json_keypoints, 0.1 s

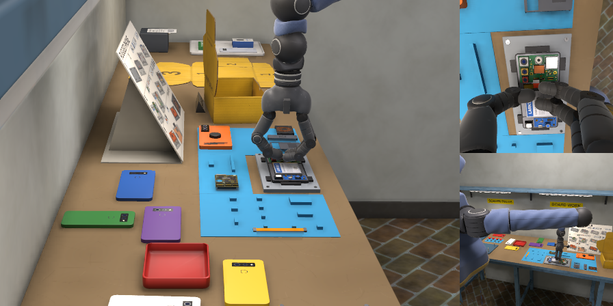R 748 -420 30, 0 1 -100, -99 -17 0, 1, tips 0 -13 159, 15 13 161, -15 8 159. Base. Camera 514 1229 622, 20 -92 -33, -97 -22 3
{"arm": {"points": [748.3, -421.0, 150.3, 758.5, -418.5, 30.3, 737.5, -422.0, 30.3], "thumb": [0.0, -13.4, 158.6], "index": [15.2, 12.6, 160.5], "middle": [-15.2, 8.1, 158.9]}, "base": [0.0, 0.0, 0.000]}

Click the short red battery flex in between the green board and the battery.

{"arm": {"points": [748.6, -421.2, 150.4, 758.1, -418.8, 30.3, 738.4, -422.1, 30.4], "thumb": [0.0, -10.3, 156.4], "index": [15.2, 7.7, 157.6], "middle": [-15.2, 8.0, 158.9]}}
